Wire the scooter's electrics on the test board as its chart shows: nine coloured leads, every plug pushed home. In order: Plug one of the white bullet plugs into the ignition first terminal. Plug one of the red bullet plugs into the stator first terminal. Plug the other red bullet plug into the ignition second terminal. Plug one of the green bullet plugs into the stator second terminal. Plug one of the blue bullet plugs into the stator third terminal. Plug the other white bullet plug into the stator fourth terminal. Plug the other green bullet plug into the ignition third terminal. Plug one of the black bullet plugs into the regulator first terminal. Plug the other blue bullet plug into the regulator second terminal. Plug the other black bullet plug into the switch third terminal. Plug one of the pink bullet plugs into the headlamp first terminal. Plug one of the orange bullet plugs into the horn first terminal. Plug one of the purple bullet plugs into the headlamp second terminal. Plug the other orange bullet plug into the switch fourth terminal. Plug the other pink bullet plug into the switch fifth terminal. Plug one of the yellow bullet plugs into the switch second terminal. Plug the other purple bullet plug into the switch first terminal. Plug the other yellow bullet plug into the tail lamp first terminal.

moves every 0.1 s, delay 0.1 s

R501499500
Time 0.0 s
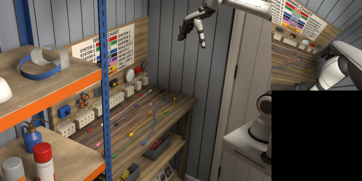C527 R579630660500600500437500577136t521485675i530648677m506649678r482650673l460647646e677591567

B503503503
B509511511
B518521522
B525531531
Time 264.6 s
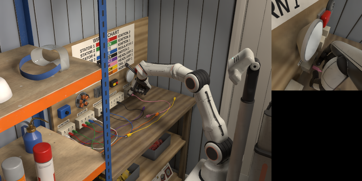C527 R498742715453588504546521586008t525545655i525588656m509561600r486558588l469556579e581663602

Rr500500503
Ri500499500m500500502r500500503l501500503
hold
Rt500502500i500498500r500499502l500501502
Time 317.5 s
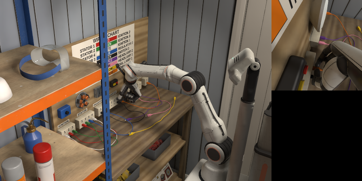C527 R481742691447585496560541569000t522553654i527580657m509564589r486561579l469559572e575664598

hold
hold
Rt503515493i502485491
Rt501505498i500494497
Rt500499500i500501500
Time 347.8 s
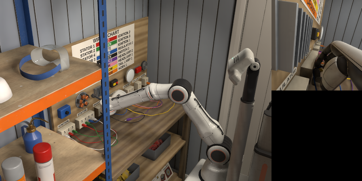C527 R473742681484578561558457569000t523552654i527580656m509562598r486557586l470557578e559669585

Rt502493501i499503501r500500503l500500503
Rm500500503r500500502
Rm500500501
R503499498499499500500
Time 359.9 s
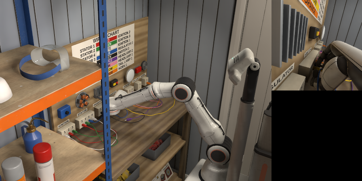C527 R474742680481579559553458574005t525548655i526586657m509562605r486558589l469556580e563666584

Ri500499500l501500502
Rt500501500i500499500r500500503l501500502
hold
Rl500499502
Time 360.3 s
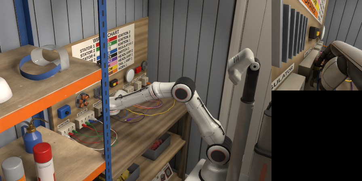C527 R474742680481579559553458574005t525548655i525586657m509562605r486557593l470556583e563666584

hold
R503498498
R509497495
R514494492
R518492488499500500500
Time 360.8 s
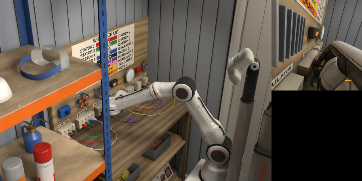C527 R476742680480578559553458574005t525548655i525586657m509562605r486557594l469555585e564665583

R519488485497499501500
R517485481495497501500
R513483477493495502500
R509484474492494502500
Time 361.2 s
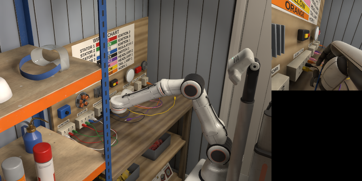C527 R483737673478580556552461576005t525548655i525586657m509562605r486557594l469555585e574659579

R506484472491493502500
R503486472490492502500
R502488472490490502500
R503491471491487502500
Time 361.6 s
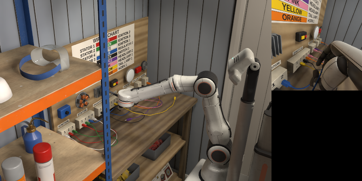C527 R485731660470585542544473586005t525548655i525586657m509562605r486557594l469555585e587653574

R503494471492485501500t500495500i500504500
R503497471492484501500t499489500i499510499
R503501472492482500500t499484502i498514500
R504504474493481500500t494483510i496517510
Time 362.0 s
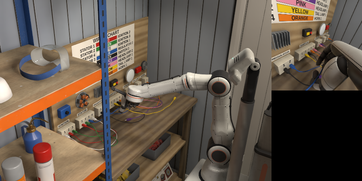C527 R485729647461589525525484595011t524544655i525590657m509562605r486557594l469555585e602650569

R504507477492481500500t496489510i497510511
R504511479492481500500t496495507i498506509
R504513482492481500500t499499502i500501502
R504514483491482499500t499499501
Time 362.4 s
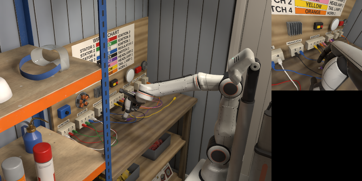C527 R486732635458591504497495600036t520527665i521606667m509562605r486557594l469555585e613650565

R505514484491482499500
R505514485492482498500t502499501
R507512486493483498500
R508511486493483498500
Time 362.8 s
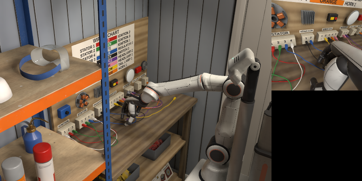C527 R488739626462591482471507595037t519526666i521607667m509562605r486557594l469555585e616650563

R510507486494484498500
R512503485495486498500
R513500486496488499500
R511498489497491499500
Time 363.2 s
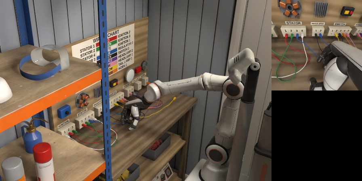C527 R493742619471590467450515585037t521526666i521607667m509562605r486557594l469555585e617650562

R508498492498494499500
R504499497499497500500
hold
hold
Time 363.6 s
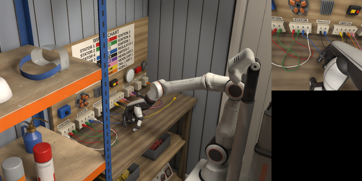C527 R496741615475589463442517580037t521526666i521607667m509562605r486557594l469555585e619650561

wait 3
R500500500
hold
hold
R502491506t500501497i500499497
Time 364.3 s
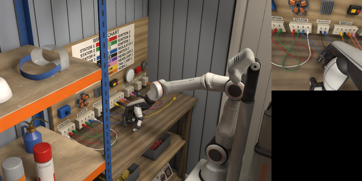C527 R496741615475589462442517579037t521526666i521607667m509562605r486557594l469555585e618650561

R503484514501500501500t502507488i502493489
R505486526502500502500t503512489i503489490
R508493537503500503500t502511492i502489493
R510499547503501504500t501508498i501491499
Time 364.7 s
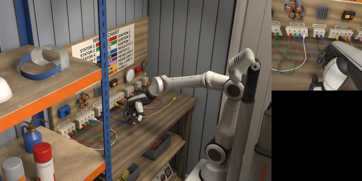C527 R497737624473589464441514580024t523535656i524598657m509562605r486557594l469555585e618650561

R510503551504501505500i501489500
R510506551504501505500i501495500
R510509550504501505500t501503500i501495500
R507513543504501504500
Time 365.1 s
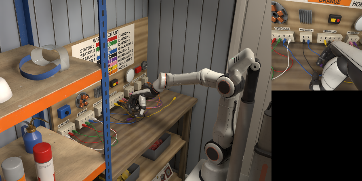C527 R501738646467589468441507580013t524541655i525588657m509562605r486557594l469555585e611650566

R503517532504502504500t501503500
R499519518t500503500
R497519506t500504500
R497512501t500500499i500499499
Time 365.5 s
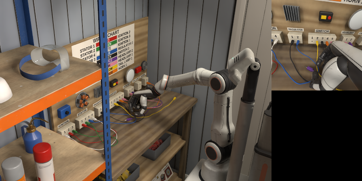C527 R501746658463588472442501581009t525544655i525587657m509562605r486557594l469555585e605650574

Rt500502499i500495498m500500499r500500498l501501498
Rt500501500i500499500m500500501r500500499l501500500
Rt500503499i500498499m500500499l501500499
Rt500501501i500502501m500500501r500500501l500500501
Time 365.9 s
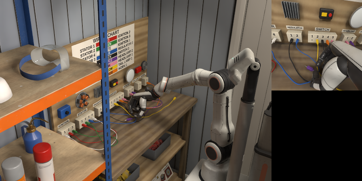C527 R501748659463589472442501582005t525546654i526585656m509562605r486557593l470555584e604651575

hold
R500499499t500500501
R500499498
hold
hold
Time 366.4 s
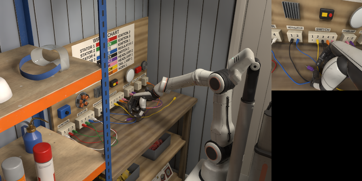C527 R501748658462589473442501582005t525547655i526586657m509562605r486557594l470556585e604651575

hold
R495500498501500501500
R491501496502501502500
R490504495502502502500
R491506496502502501500
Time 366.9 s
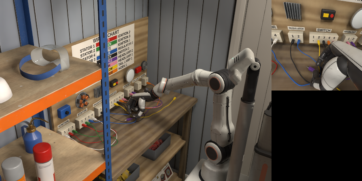C527 R498748657461588474443499582005t525547655i526586657m509562605r486557594l470556585e604651575

R493508497501501501500
R496509498501501501500
R499509499
R500507499
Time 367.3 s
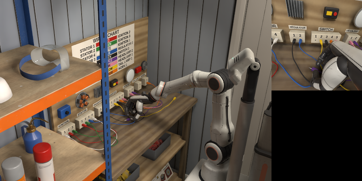C527 R495752656460588476444497583005t525547655i526586657m509562605r486557594l470556585e603651576

R501505499
R501503499
Ri499500499
hold
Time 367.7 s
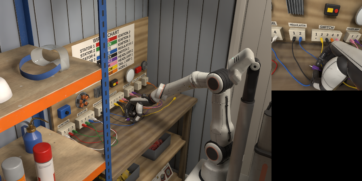C527 R495754656459588477445496583005t525547655i526586657m509562605r486557594l470556585e602651576

Ri499499499
hold
Rt500503500i500498500
Rt500505500i501496501
hold
Rt500504500i501495500
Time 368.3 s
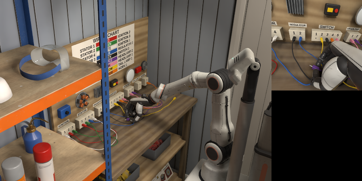C527 R495754656459588477445496583001t525551655i526584657m509562605r486557594l470556585e602651576

Rt499503500i500494500
Rt500501498i500497498r500500499
Rt500506497i501493496m500500496r500500496l500500497
Rt501510495i502489494m500499495l501500496
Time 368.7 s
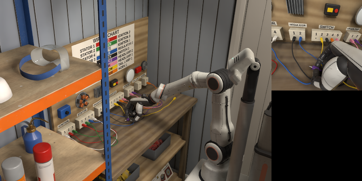C527 R495754656459588477445496583000t525551655i526581657m509562605r486557594l470556585e602651576

Rr500500496l501501496
Rt501510496m500500495r500500496l501501496
Rm500500495r500500496
Rr500500496l501501497
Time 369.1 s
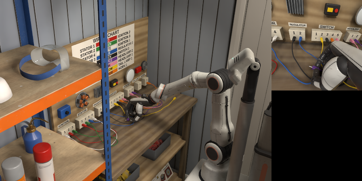C527 R495754656459588477445496583000t524552654i526580657m509561599r486557588l470557579e602651576

Rm500500496r500501496l500501497
R499499500t501512494i502488494m500500496r499501496l500501497
R496498496500503501500t502519491i503482490m500501496r499501496l500501497
R492496491500505500500t503521489i504480488m500501497r499501497l500501497
